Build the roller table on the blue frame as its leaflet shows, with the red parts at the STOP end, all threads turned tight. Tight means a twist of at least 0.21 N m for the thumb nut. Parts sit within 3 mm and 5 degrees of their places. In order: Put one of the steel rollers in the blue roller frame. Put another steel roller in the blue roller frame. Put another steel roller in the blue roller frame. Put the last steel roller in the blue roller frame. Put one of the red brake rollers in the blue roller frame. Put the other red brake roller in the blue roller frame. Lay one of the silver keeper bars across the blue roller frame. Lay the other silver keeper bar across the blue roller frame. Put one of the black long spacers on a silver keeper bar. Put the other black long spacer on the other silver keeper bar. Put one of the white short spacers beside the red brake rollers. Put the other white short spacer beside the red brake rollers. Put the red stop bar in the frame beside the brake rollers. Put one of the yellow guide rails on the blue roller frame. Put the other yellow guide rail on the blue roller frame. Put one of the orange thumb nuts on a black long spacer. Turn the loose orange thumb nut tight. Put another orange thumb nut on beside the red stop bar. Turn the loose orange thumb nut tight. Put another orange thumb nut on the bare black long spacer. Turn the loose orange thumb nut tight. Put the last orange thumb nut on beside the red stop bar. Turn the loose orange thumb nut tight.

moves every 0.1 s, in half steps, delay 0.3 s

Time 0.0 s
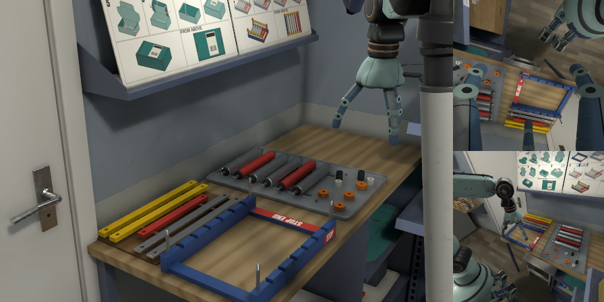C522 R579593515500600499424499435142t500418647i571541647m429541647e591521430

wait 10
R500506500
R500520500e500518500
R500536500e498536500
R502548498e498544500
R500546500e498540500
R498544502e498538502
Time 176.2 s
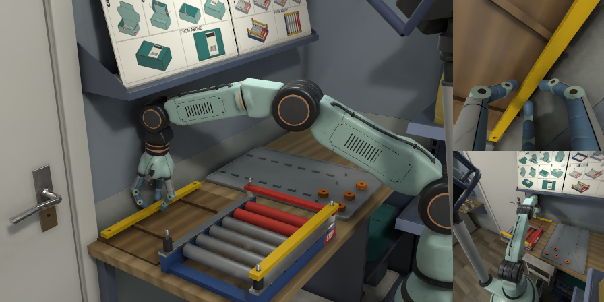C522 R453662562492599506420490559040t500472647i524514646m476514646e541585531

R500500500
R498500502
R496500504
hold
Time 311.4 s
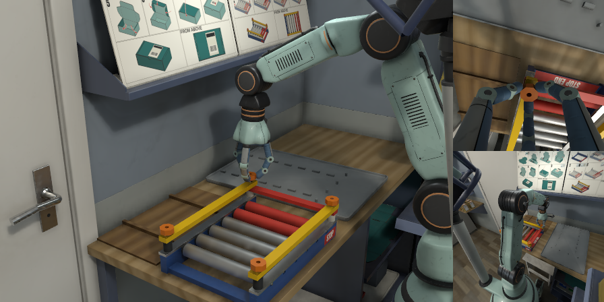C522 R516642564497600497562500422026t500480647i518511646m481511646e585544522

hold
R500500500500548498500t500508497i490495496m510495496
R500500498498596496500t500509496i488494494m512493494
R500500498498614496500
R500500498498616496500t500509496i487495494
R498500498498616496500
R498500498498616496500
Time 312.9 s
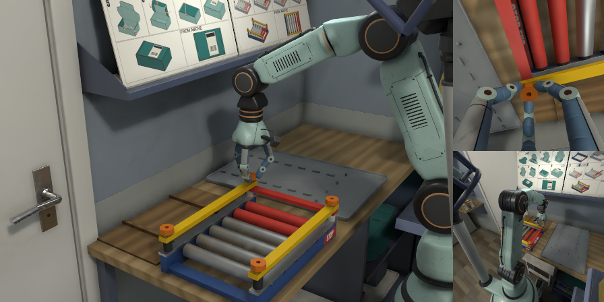C522 R516643564501600499400501507025t500480647i518510646m482511646e584545522

R498498500500616502500
R498498500500618502500
R500498502500616500500
R500498502500614500500
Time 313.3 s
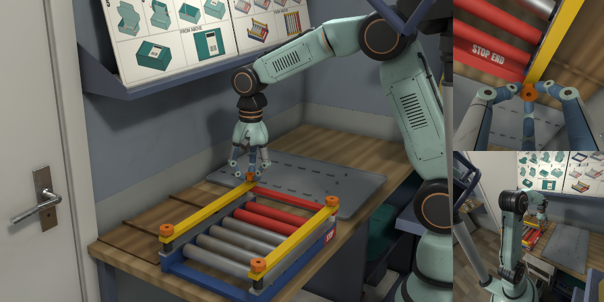C522 R516643563500600499441501581025t500480647i518510646m482511646e584545522

R500498502500616502500
R500498502500618502500
R500498500500616500500
R502498500500616500500
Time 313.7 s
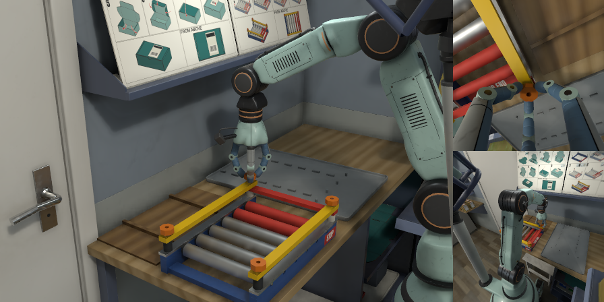C522 R516643563500600499525501597025t500480647i518510646m482511646e584545522

R502498500500616500500m510492495
R502498500500616500500
R502498500500616500500
R502498500500608500500t500507497i489497496m508494496
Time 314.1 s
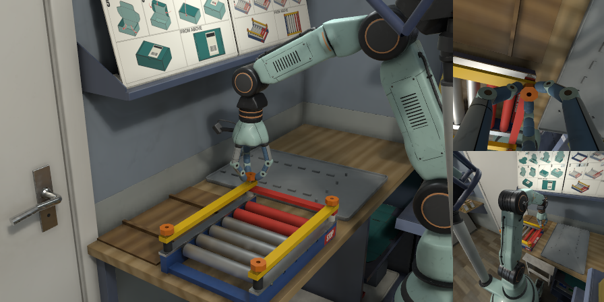C522 R516643564500600500590500544025t500480647i518510646m482511646e584545522

R502498498500570500500t500502499i496499499m503498499
R502498498502530500500t500499500i501501500m499501500
Rt500497500i503502500m497502500
R502500498500490500500t500496500i503503500m496502500
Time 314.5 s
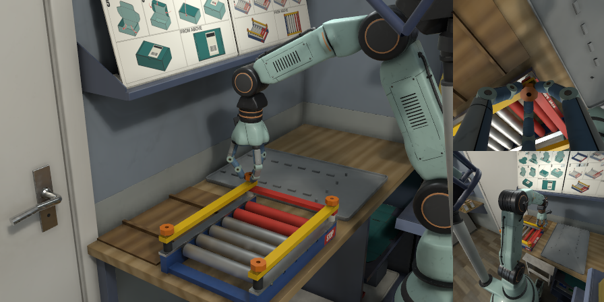C522 R516643564500600500596500472026t500480647i518510647m482511646e584545522

R500500500500446498500
R500500500500404498500m499500500
R500500500500386500500t500499500
R500500500500384500500
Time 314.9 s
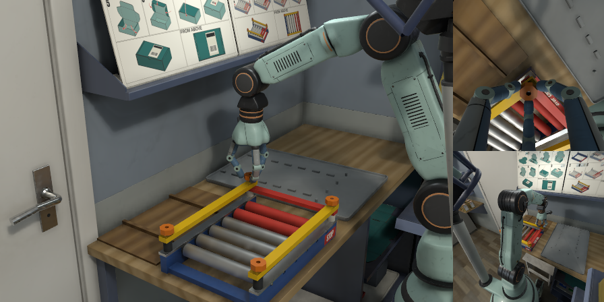C522 R516642564500600500599500486034t500475647i522513647m478513646e584545522

R500500500500380500500
R500500500500380500500m500500501
R500500500500382500500m499500501
R500500500500382500500
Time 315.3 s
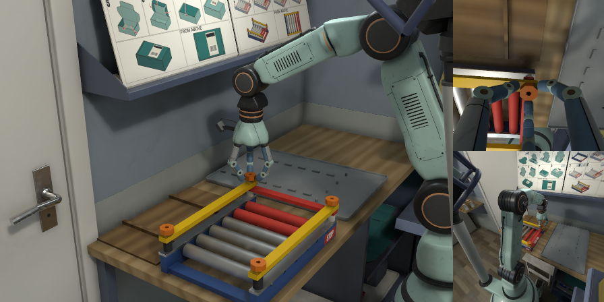C522 R516642563500600500574500567035t500475647i522513647m478513646e584544522

R500500500500382498500
R500500500500382498500
R500500500500380500500
R500500500498382500500
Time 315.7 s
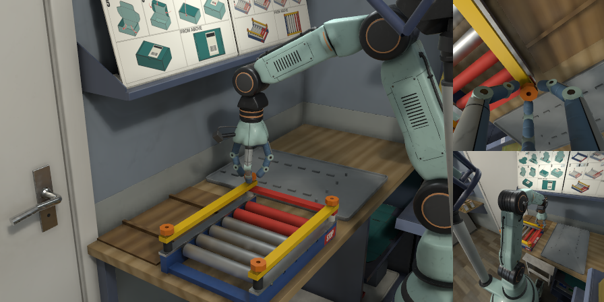C522 R516642563500600500495500600035t500475647i522513647m477513647e584545522

R500500500500382500500
R500502500500382500500
R500500500500380500500
R500500500500382498500
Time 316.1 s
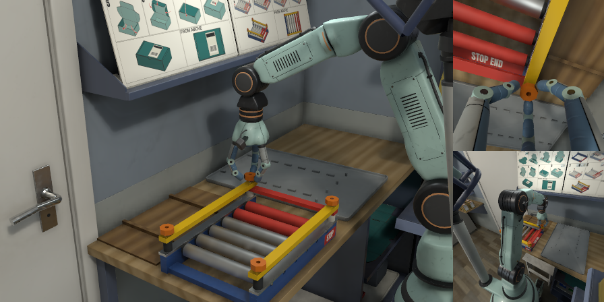C522 R516642563500600499419501559035t500475647i522513647m477513647e584545522

R500500500500382498500
R500500500500380500500
R500500500500382500500
R500500500500384500500
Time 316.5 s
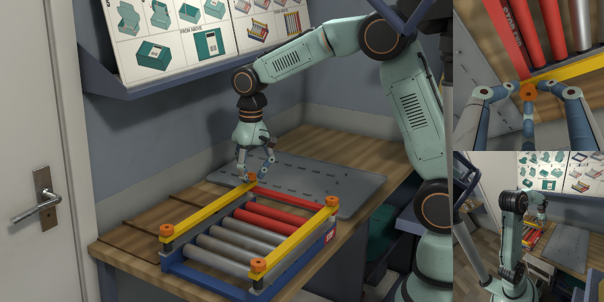C522 R516643563501600499403501474035t500475647i522513647m477513647e584545522

R500500500500380500500
R500500500500382500500
R500500500500384500500
R500500500500380500500t500506500i495497500m505497500
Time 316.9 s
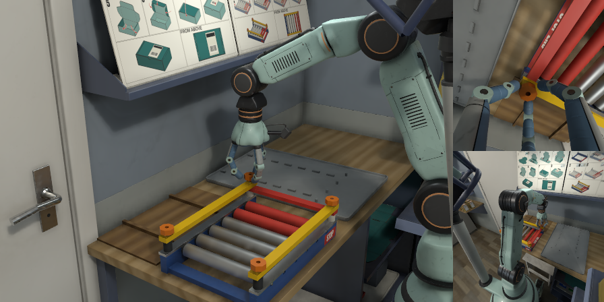C522 R516643564501600499461500408035t500475647i522513647m477513647e584545522

R500500500500380500500
R500500500500390500500i495497500m505497500
R500500500500432500500t500503498i497498498m503499498
R500500498500476500500t500506497i493496496m507496496
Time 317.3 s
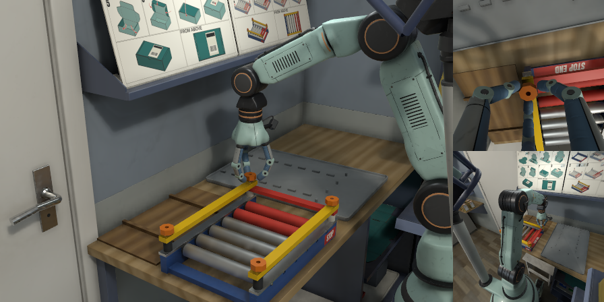C522 R516643564501600500546499411029t500478647i520512647m480511647e584545522

Rt500507496i492495495m508496495
Rt500508496i491494495m509495495
R500498500500510500500t500510496i489494495m510494495
R500498500500550500500
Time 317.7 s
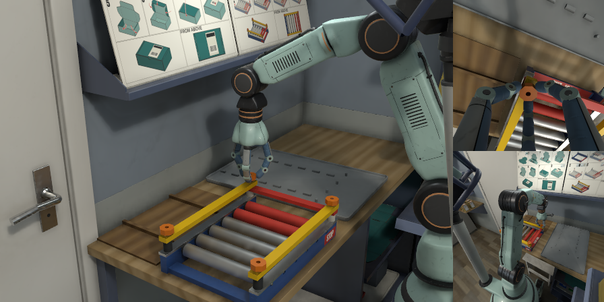C522 R516643564501600500571499430026t500478647i518511646m482510646e584545522

R500498498500594502500t500508497i491496496m508495496
R500498498500614502500t500506498i493497497m506495498
R500498500500618500500t500507497i491496496m507494497
R498498500500618498500t500509497i490496496m508494496
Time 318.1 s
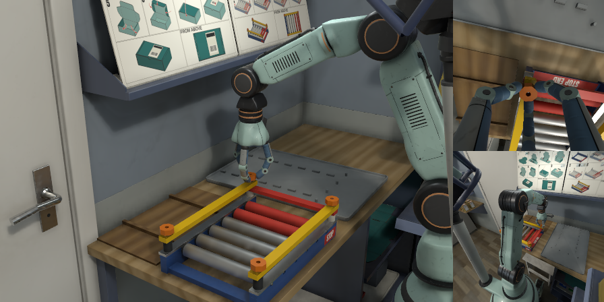C522 R516643564501600500551499414026t500479646i518510646m482511646e584545522

R498500500500620500500t500510496i489495495m510493495
R500498500500618500500
R500498500500618500500
R500500500500620500500m509492495
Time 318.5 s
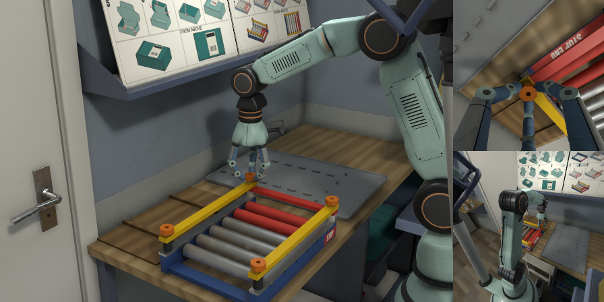C522 R516643564501600500455500411026t500479646i518510646m482510646e584545522

R500498500500620500500
R500498500500618500500
R500500500500618500500
R500498500500618502500
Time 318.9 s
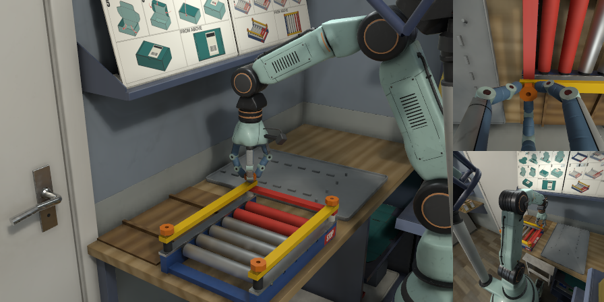C522 R516643564501600499402501479026t500479646i518510646m482510646e583545522

R500498500500618502500
R500500500500618500500
R500498500500620500500
R500498500500618500500
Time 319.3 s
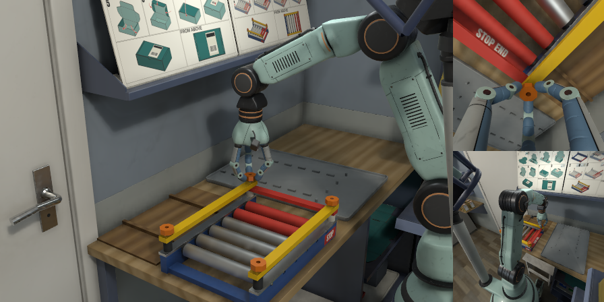C522 R516643564500600499415501553026t500479646i518510646m482510646e584545522

R500500500500620500500
R500498500500618500500
R500498500500618502500
R500500498500618502500
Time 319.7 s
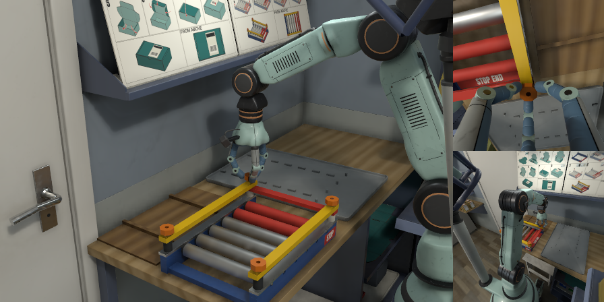C522 R516643564500600499488501599025t500479646i518510646m482510646e584545522

R500498498500618500500
R500498500500620500500
R500500500500620500500
R500498498500618500500
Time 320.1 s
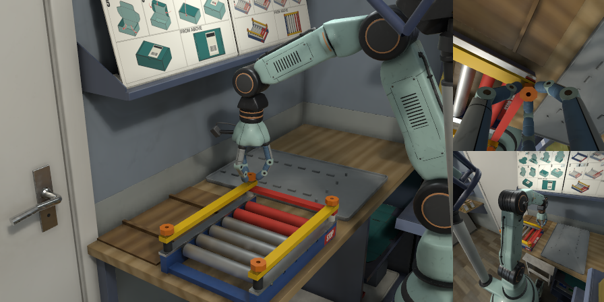C522 R516643564500600499577501563025t500479646i518510646m482510646e584545522

R500498498500610500500t500507497i491497496m507493496
R500498498500572500500t500502499i497499499m502498499
R500498498500530500500t500499500i501501500m499501500
Rt500497500i502501500m497502500
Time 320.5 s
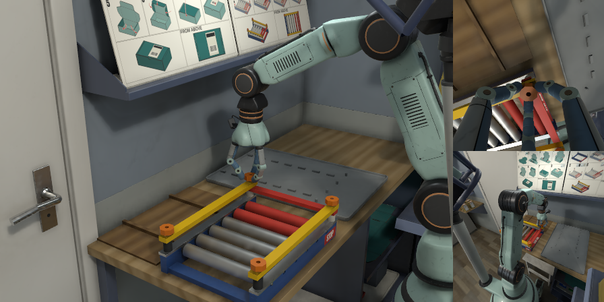C522 R516643564500600500598500482026t500479646i518510646m482510646e584545522

R500500500500490500500t500497500i502502500m497501500
R500500500500446500500
R500500500500404500500
R500500500500386500500t500499500
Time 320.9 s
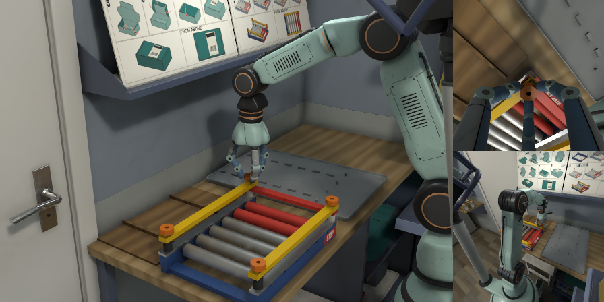C522 R516643564500600500595500470030t500477647i521511647m480512646e584545522

R500500500500382500500t500499500i501500500m499501500
R500500500500382500500
R500500500500380500500
R500500500500382500500i501501500
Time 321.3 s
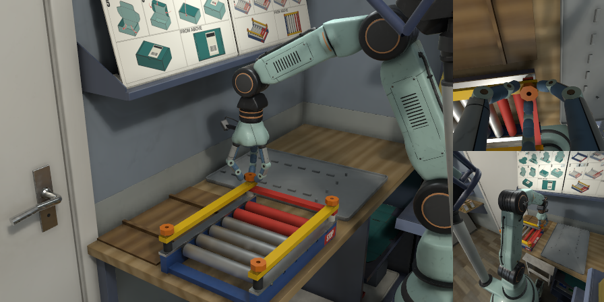C522 R516643563500600500592500538033t500475647i521512646m479512646e584545522

R500500500500382500500
R500500500500382500500
R500500500500380500500
R500500500500380500500
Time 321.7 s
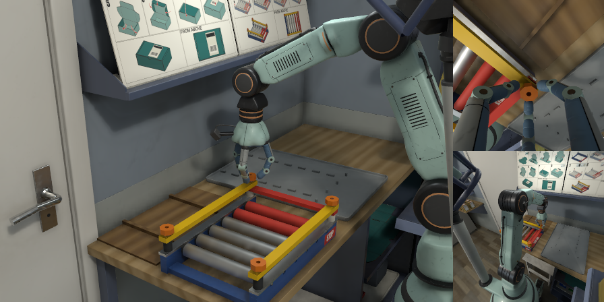C522 R516643563500600499518501598035t500474647i522513647m478513646e584545522

R500500500500382500500
R500500500500382500500
R500500500500382500500
R500500500500382500500
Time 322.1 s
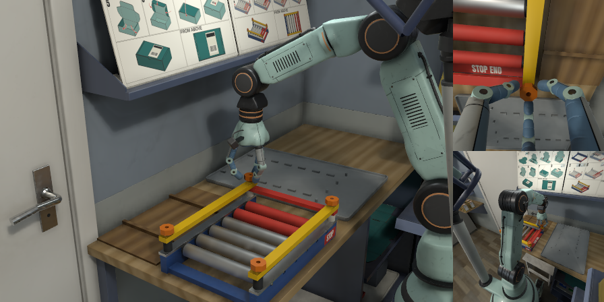C522 R516643563500600499434501575036t500474647i523513647m478513646e584545522

R500500500500382500500
R500500500500382500500
R500500500502382500500
R500500500502382500500
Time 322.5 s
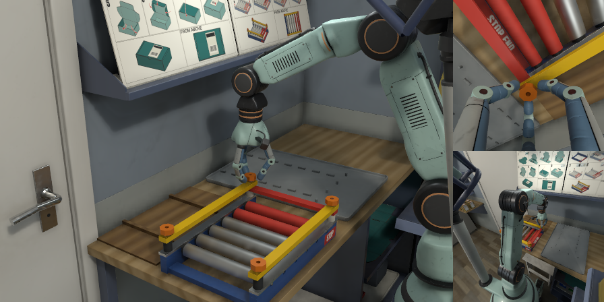C522 R516643563500600499400500496036t500474647i523513647m478513646e584545522

R500500500500382498500
R500500500500382498500
R500500500500382500500
R500500500500382500500
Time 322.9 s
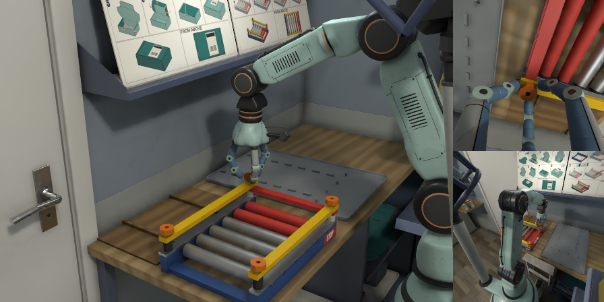C522 R516643563501600500432500427036t500474647i523513647m478513646e584545522

R500500500500382500500t500505500i496497500m504498500
R500500500500380500500
R500500500500390500500t500505500
R500500500500432500500t500501500i498499500m501499500
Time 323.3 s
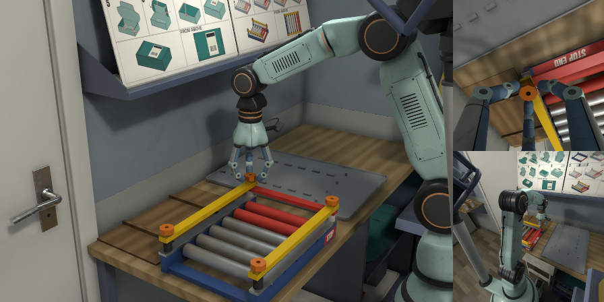C522 R516643563501600500525500403034t500475647i522513647m478513646e584545522

R500500500500476500500t500504498i495498498m504498498
Rt500507497i491495496m509495496
Rt500509496i490494495m511495495
R500500500500508500500t500509496i490493495m511495495
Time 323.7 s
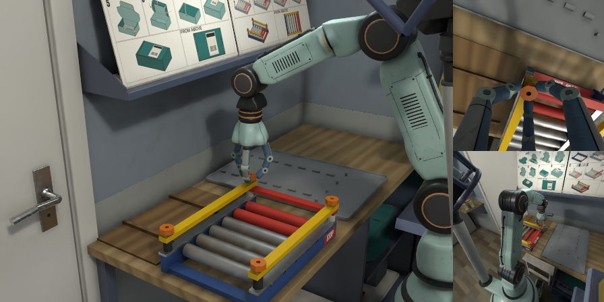C522 R516643564501600500570500429029t500478647i520511647m481511647e584545522

R500500500500548500500i490493495
R502500500500594500500
R502500500500616500500i489494495
R502500500500618500500t500509496i488494494m511494495
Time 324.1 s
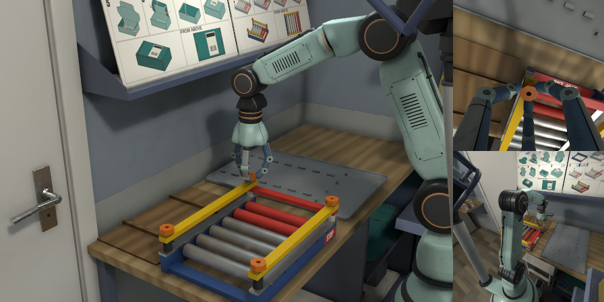C522 R516643564501600500566500425026t500479646i518510646m482511646e584545522

R502500500500618500500
R502500500500618500500
R502498500500618500500
R500498498500618500500
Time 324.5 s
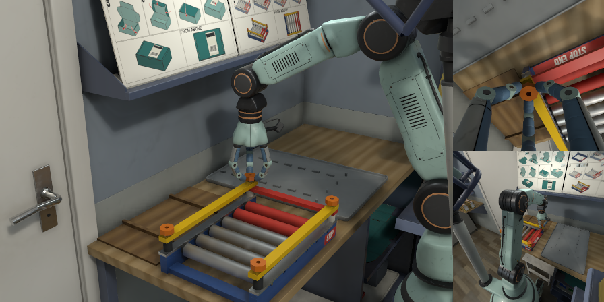C522 R516643564501600500476500403025t500479646i518510646m482510646e583545522

R500500498500618500500
R500500500500618500500
R500498500500620500500
R500498498500620500500
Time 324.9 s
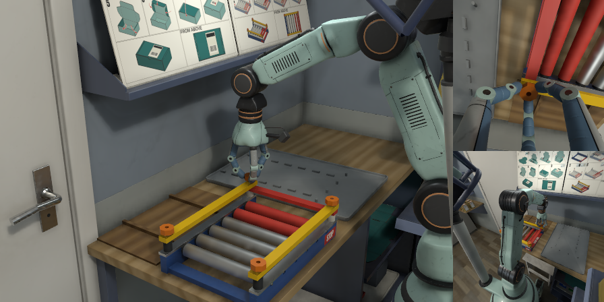C522 R516643564501600499415501447025t500479646i518510646m482510646e583545522

R500500498500618500500
R500500500500618502500
R500500500500618502500
R500500500500618500500
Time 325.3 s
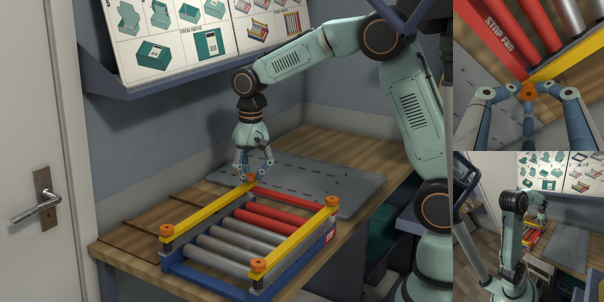C522 R516643564501600499410501544025t500479646i518510646m482510646e583545522

R500500500500620500500
R500500500500618500500
R500498500500618500500
R500500500500618500500
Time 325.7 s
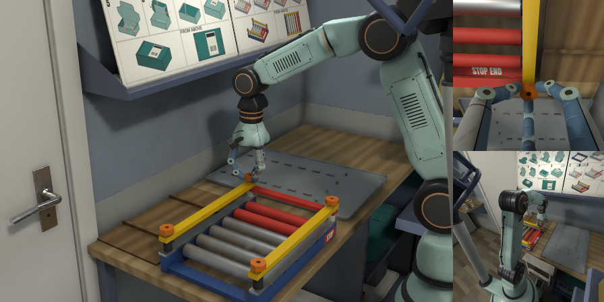C522 R516643564500600499477501597025t500479646i518510646m482510646e584545522

R500500500500618502500
R500498500500616502500i489493495m512495495
R500500500500618500500
R500500502500618500500
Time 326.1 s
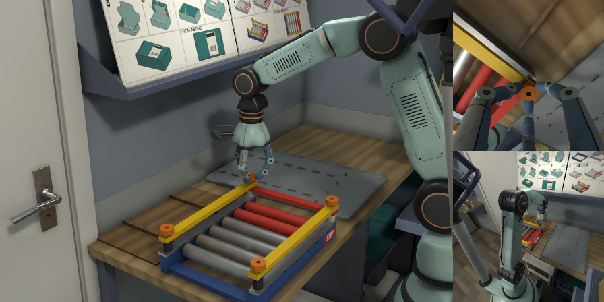C522 R516643563500600499553501585025t500479646i518510646m482510646e584545522

R500500502500618500500
R500500502500612500500t500507497i491495496m508496496
R500500502500574500500t500502499i497498499m503499499
R500500502500530500500t500499500i501500500m499500500
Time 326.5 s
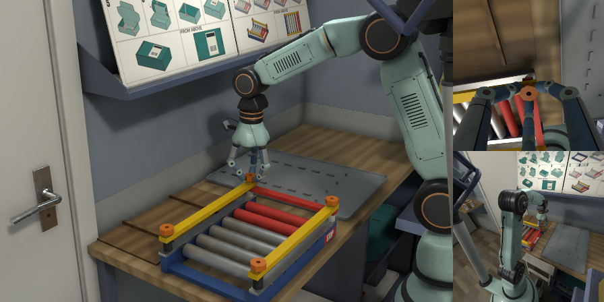C522 R516643563500600500600500503025t500479646i519510646m483511646e584545522

Rt500497500i503501500m498501500
R502500500500490500500m498501500
R502500500500446500500t500498500i502501500
R500500500500404498500
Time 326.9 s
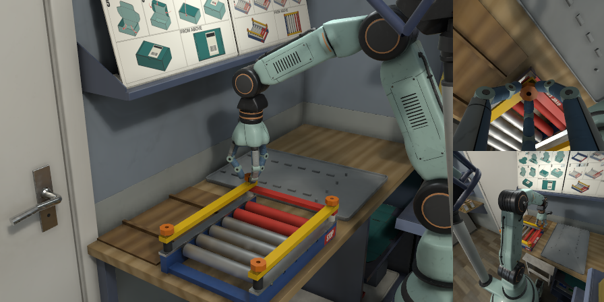C522 R516643564500600500595500469029t500477646i520511646m481512646e584545522

R500500500500386498500
R500500500500382500500t500499500i500501500m499501500
R500500500500380502500m498501500
R500500500500382500500t500499500i501501500
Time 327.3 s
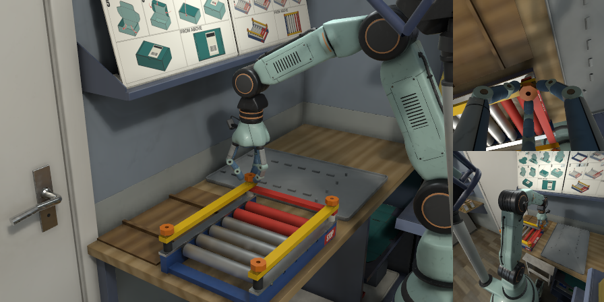C522 R516643564500600500596500528032t500476646i522511646m480512646e584545522

R500500500500382500500
R500500500500380500500i501501500
R500500500500380500500
R500500500500382500500
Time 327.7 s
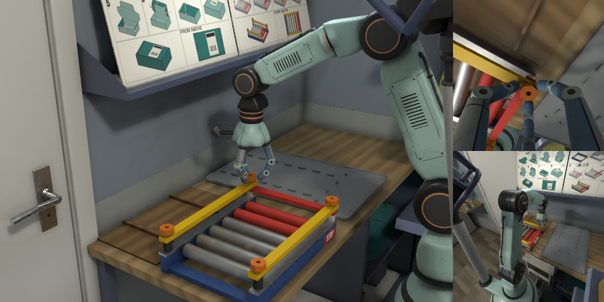C522 R516643564500600499539501592035t500475646i522512646m478513646e584545522

R500500500500382500500
R500500500500382500500
R500500500500380498500
R500500502500382498500
